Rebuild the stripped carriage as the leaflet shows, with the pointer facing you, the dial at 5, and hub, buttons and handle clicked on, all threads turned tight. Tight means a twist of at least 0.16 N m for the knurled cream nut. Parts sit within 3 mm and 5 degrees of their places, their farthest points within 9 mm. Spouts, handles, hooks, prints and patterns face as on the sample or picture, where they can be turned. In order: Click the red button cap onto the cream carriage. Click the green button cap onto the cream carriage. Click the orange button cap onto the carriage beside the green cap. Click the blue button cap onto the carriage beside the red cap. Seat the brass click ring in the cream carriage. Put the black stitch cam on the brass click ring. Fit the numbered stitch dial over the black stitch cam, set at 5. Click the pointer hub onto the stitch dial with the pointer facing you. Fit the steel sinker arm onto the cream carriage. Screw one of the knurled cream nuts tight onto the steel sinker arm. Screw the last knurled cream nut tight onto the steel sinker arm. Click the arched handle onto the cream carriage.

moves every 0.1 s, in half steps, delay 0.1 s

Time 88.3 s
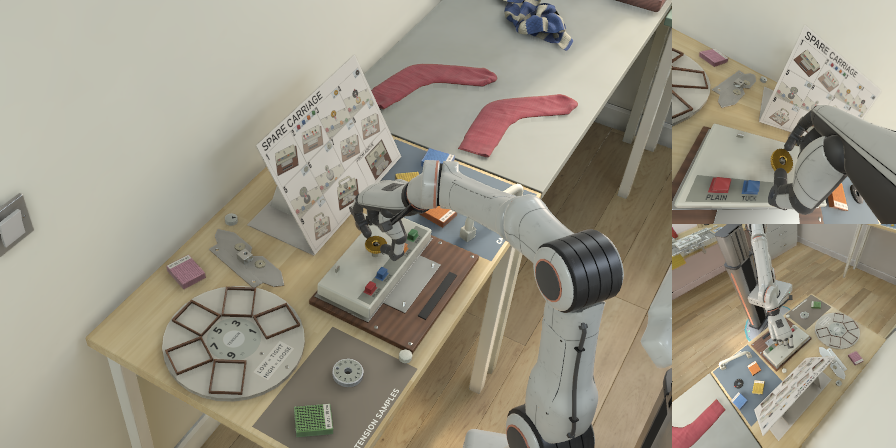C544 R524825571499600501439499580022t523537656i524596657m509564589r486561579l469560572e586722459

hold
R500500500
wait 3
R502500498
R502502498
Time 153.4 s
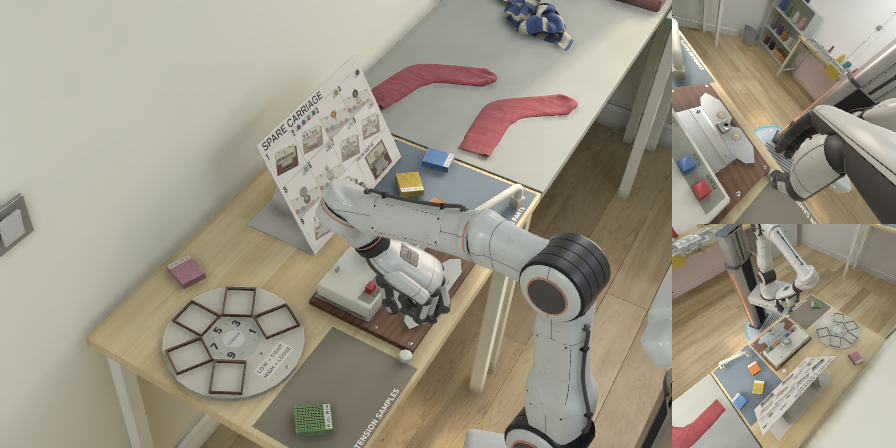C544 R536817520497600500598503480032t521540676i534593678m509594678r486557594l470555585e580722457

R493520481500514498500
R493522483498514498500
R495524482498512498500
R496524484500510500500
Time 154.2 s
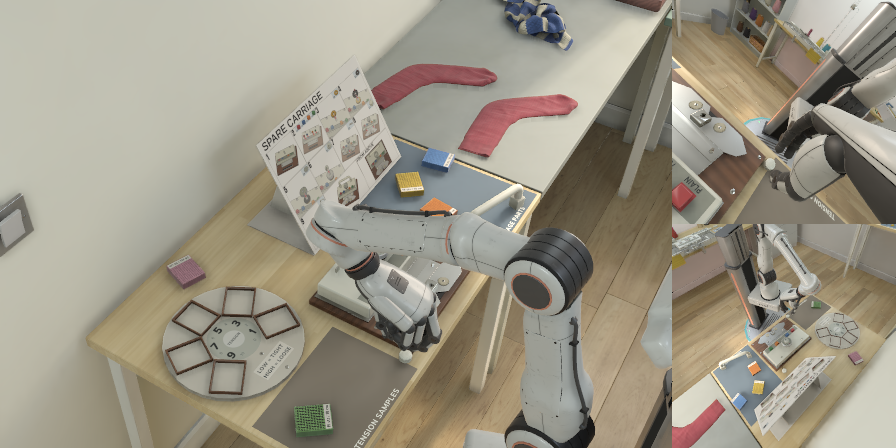C544 R534827513501600500593500464032t521540676i534593678m509594678r486557594l470555585e575723461

R500502498
hold
hold
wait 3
R510506501
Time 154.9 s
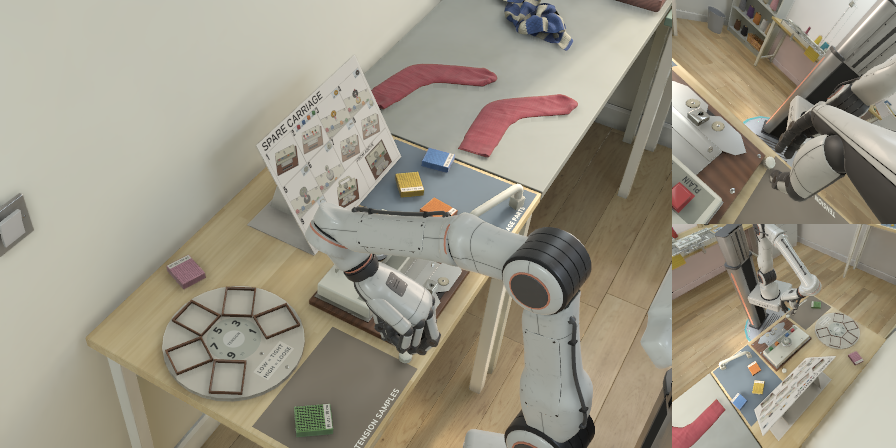C544 R534827513500600500593500463032t521540676i534593678m509594678r486557594l470555585e575723461

R520516499
R516530500
R506538501
R504540499
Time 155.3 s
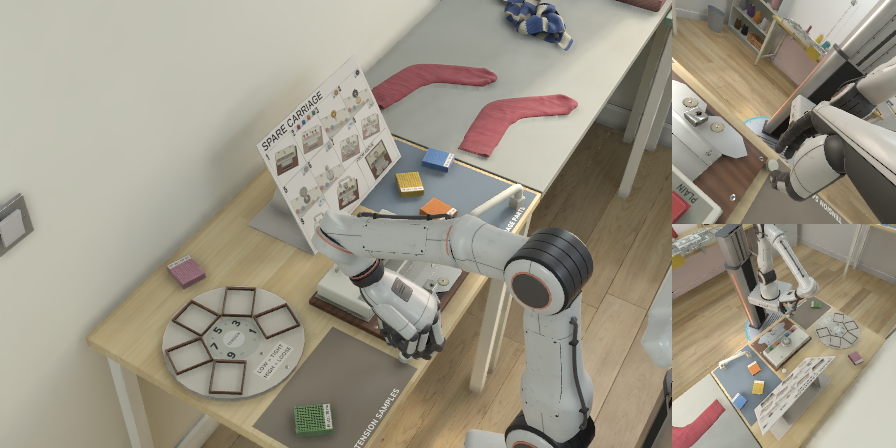C544 R537833513500600500593500463032t521540676i534593678m509594678r486557594l470555585e575723461

R502534500
R500526500
R500516500
R502508500
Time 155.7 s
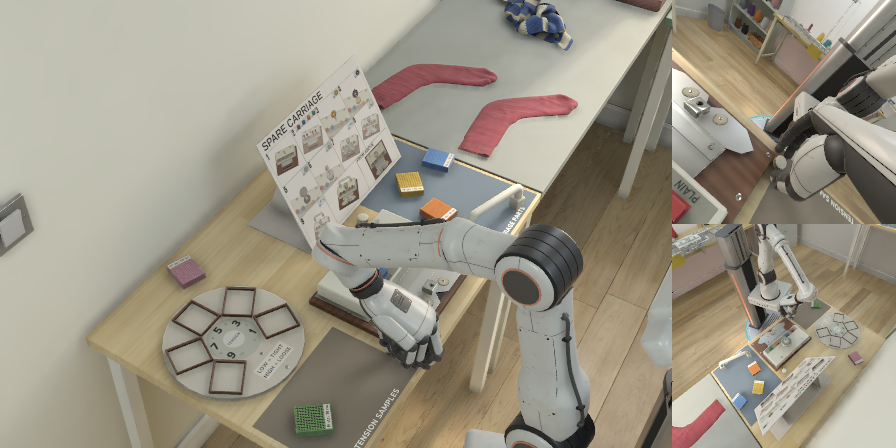C544 R537839513500600500593500463032t521540676i534593678m509594678r486557594l470555585e573724463

hold
R500500500t500502500m500499500r500500499l500500499
R500500500t501506499i500498500m500497499r500501497l500501497
Rt501511498i499495499m500495498r500500496l501500496
Rt501510498i499494499m500495499r500500496l501501496
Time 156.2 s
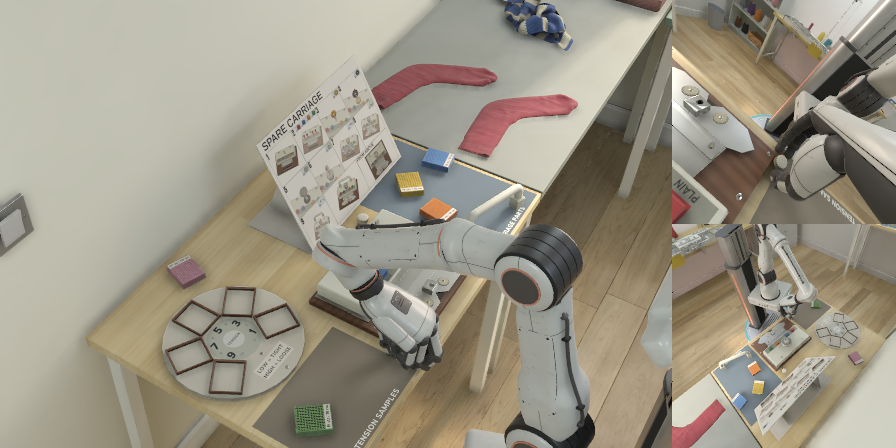C544 R537840513500600500593500463028t522543676i534593678m509592677r486557592l470556583e573724463

Rt500507498m500496499r500500496l501501496
Rt500505499i500497500m500497500r500500496l501501496
Ri500496499m500497499r500501496l500501497
Rt500505499m500496499r500501496l500501497
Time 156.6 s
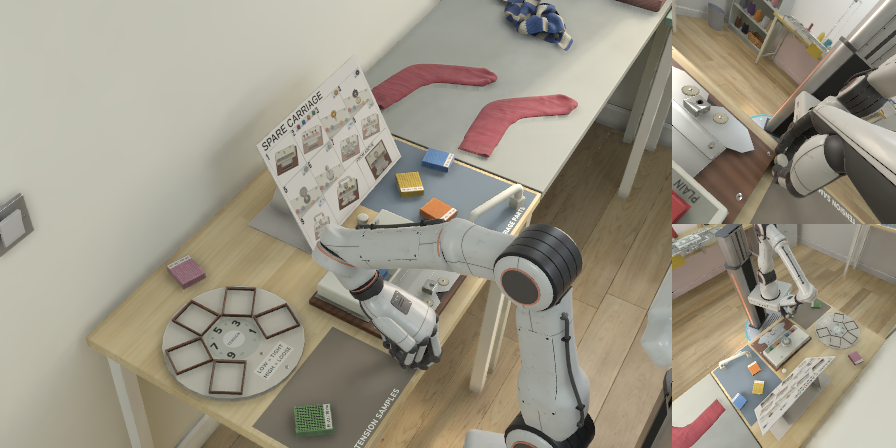C544 R537840513500600500593500463018t522549675i533589677m509589677r486557587l470557578e573724463

Rt500506499i500496499r499501496l500501497
Rr499501496l500501497
Rm500496499l500501497
Rt500507498i499496499r500502498l500501498
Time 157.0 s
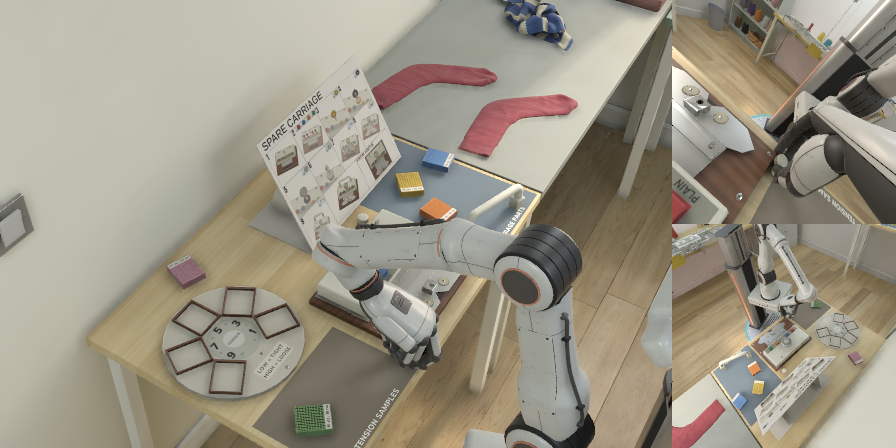C544 R537840513500600500593500463017t522549675i534587677m509588677r486558582l469559574e573724463

Rr500502498
Rt501508498
Rr499502499
hold
hold
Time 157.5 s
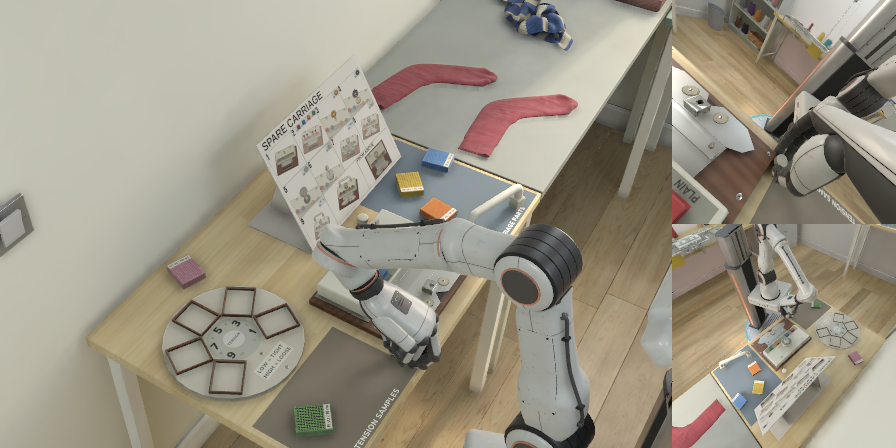C544 R537840513500600500593500463017t522549675i533587677m509588677r486561580l469559573e573724463

R502486502500496502500
R503472504502490502500
R501468508505480503500
R501472510507470505500
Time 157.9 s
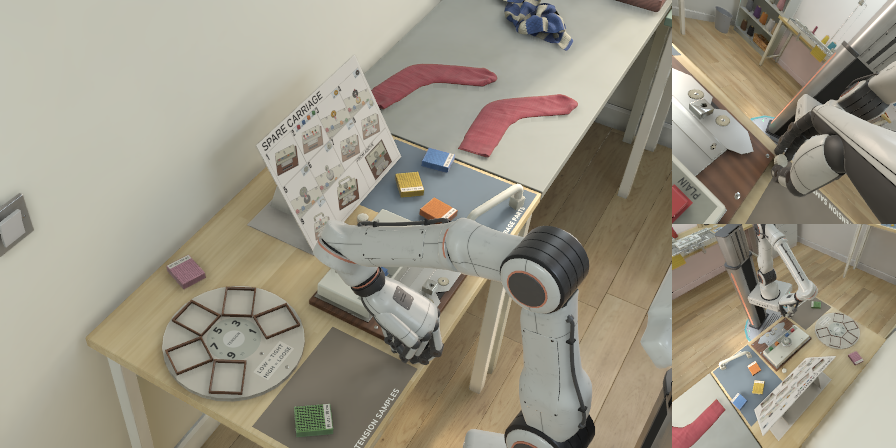C544 R537835514498600502596502471017t522549675i533587677m509588677r485561580l469559572e576723460

R502476512509464505500
R502478514508464503500
R502482514508464501500
R504484512508464501500
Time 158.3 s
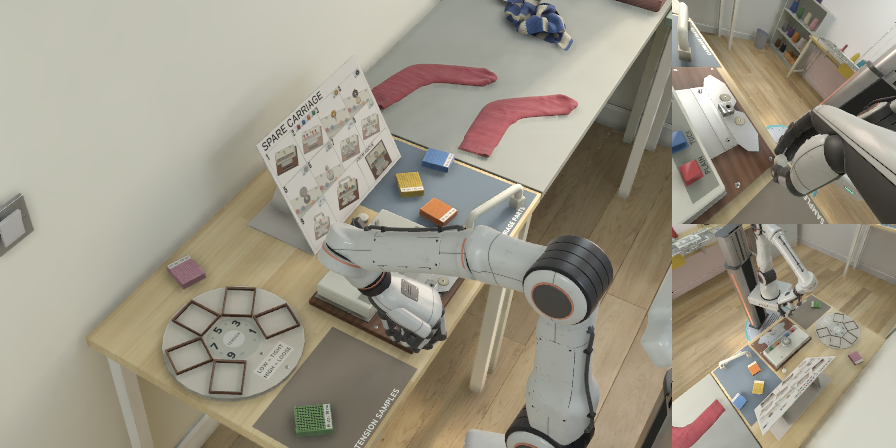C544 R537831517495600506600506498017t522549675i533587677m509588677r485561580l469559572e583722454

R502486514510464503500
R502488516510466501500
R502490514510466499500
R502490516510466499500
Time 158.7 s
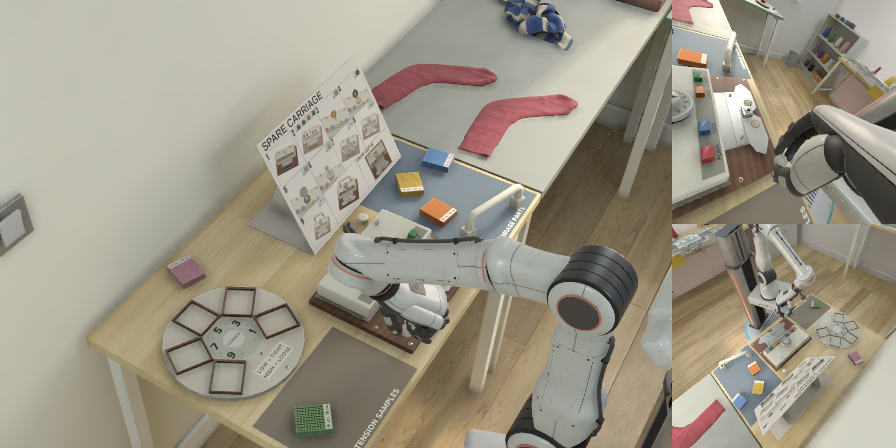C544 R537828520492599511597505525017t522549675i533587677m509588677r485561580l469559572e590721449

R502492516508466499500
R502494516506464497500
R501496518505464495500
R501496520505464495500
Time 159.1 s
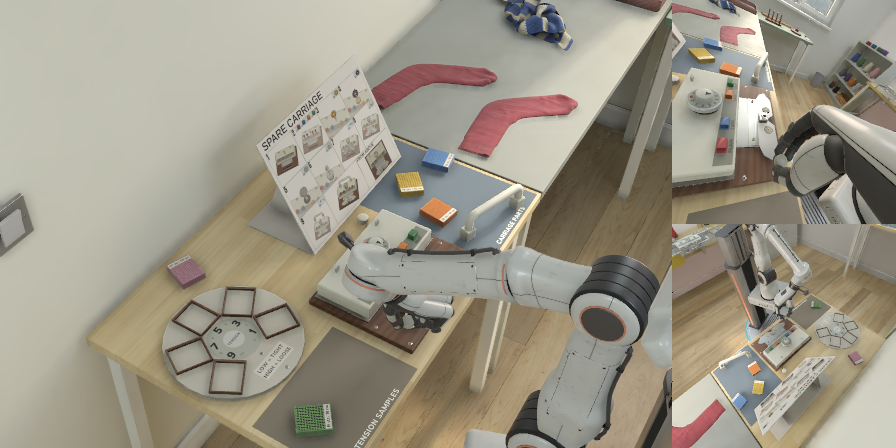C544 R537827524491599513586502551017t522549675i533587677m509588677r485561580l469559572e597722445

R501498518505464495500
R503498518505466495500
R501498520505464495500m499495499
R501500520505464495500
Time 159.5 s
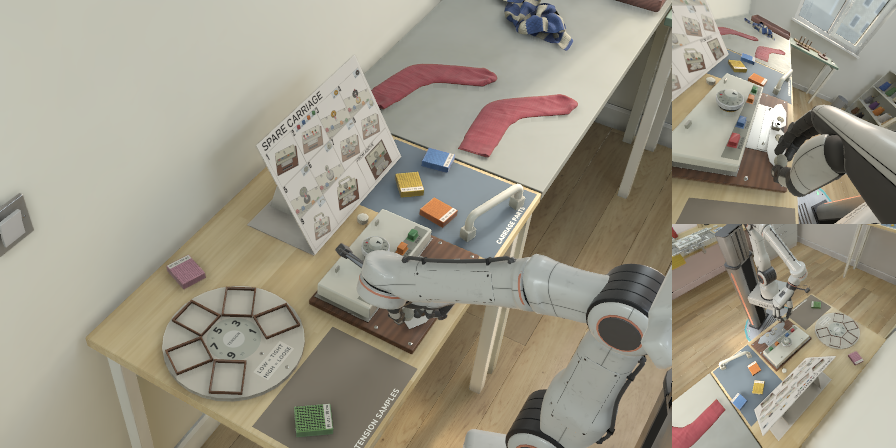C544 R537827528491599513571497570017t522549675i533587677m509588677r485561580l469559572e601722442

R501500518505466495500
R503500520505466495500
R501500522503464493500
R501500522501464492500
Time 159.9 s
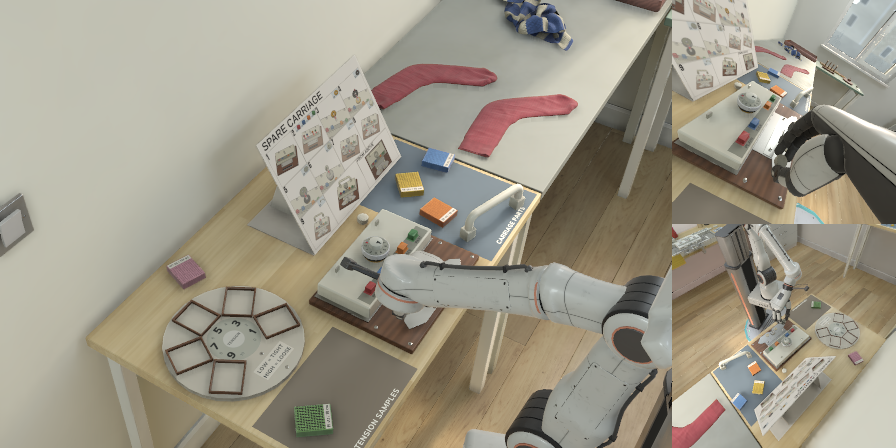C544 R537827533492599513546493588017t522549675i533587677m508587677r485561580l469559572e606723437

R501502522497466492500
R499502524495466493500
R498504529493466493500
R498506529493468491500
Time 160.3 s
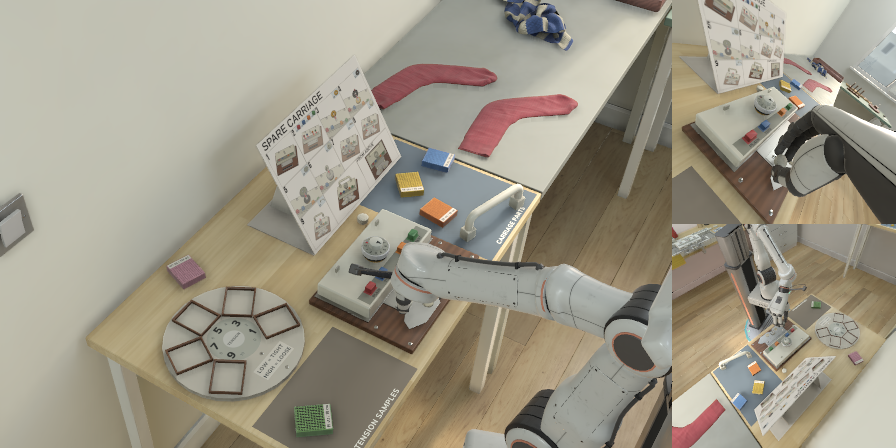C544 R537828538496600506521495598017t522549675i533587677m508587677r485561580l469559572e605724434

R500506528491474493500
R501506524491482495500
R500504516496492499500
R501502506500498500500
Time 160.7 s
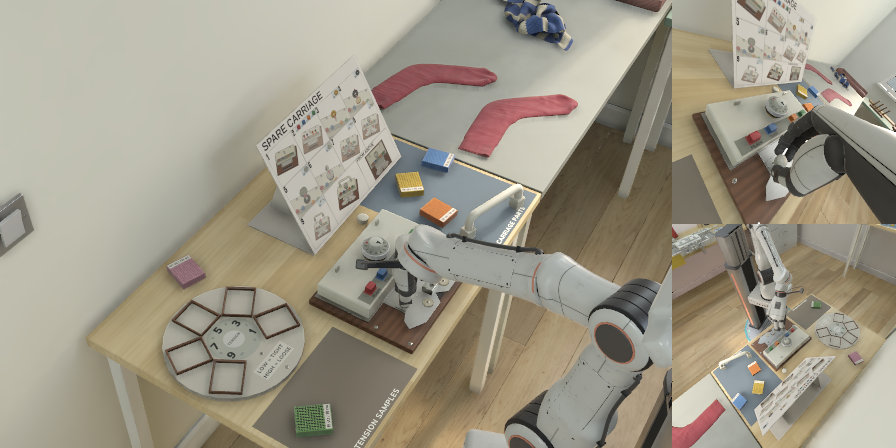C544 R538830542500600499506501600017t522549675i533587677m508587677r485561580l469559572e600723436

R500498500
hold
hold
Rm500495498
hold
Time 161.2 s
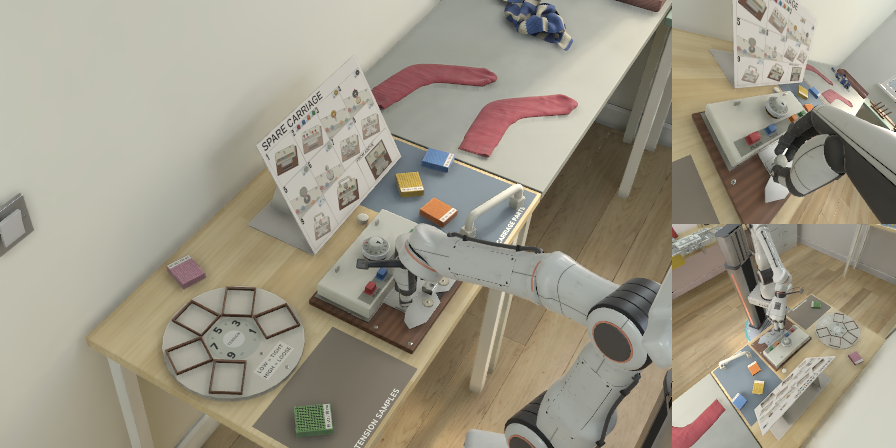C544 R538830542500600500506500600017t523549675i533587677m508587677r485561580l469559572e600723436

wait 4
R500502500
R498508502
R498514502
R500516500
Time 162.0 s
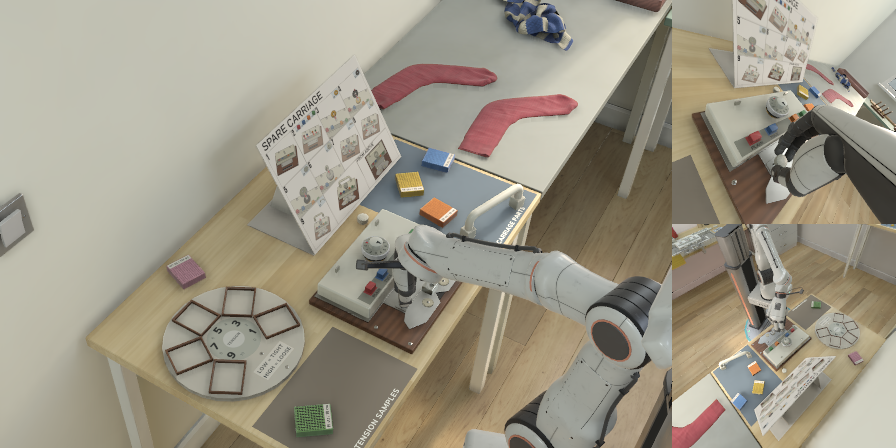C544 R537831543500600500506500600017t523549675i533587677m508587677r485561580l469559572e599722437

R500514500
R500512500
R500510500
R500506500
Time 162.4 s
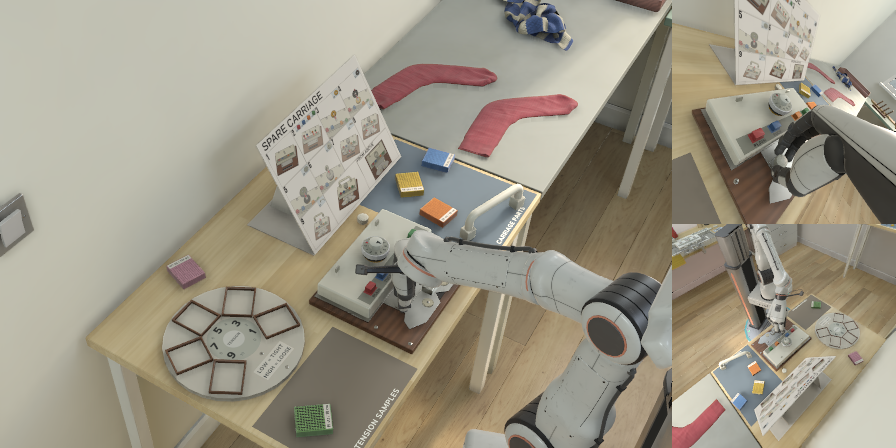C544 R537834543500600500506500600017t523549675i533587677m508586677r485561580l469559572e599722438

hold
Rt500509497i500497500
hold
R502502500
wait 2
R500500500500526498500t500511497i499496499m500495498
R498502498498556498500t500514496i499495498m500493497
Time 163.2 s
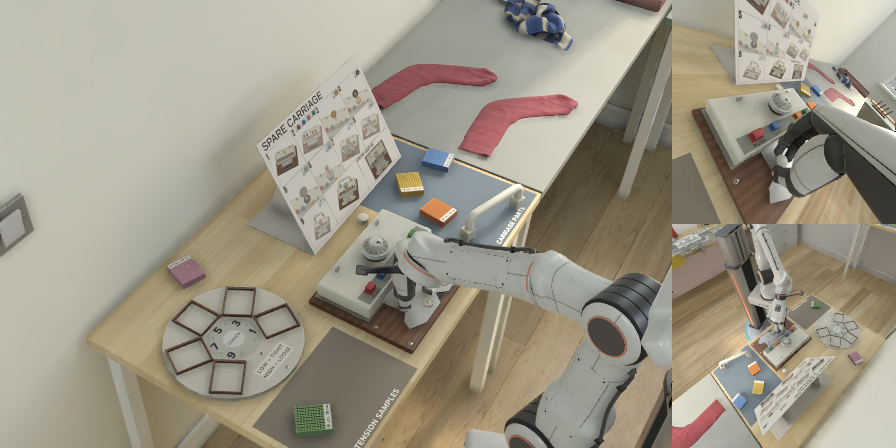C544 R537834543500600500508500600016t523549675i534587678m508586677r485561580l469559572e598722440

R498502498498576500500
R498500498498582500500t500510497i499496499m500494498
R498500498498576498500t500503499i500498500m500498499
R498500498499562496500t500499500i500500501m500501500
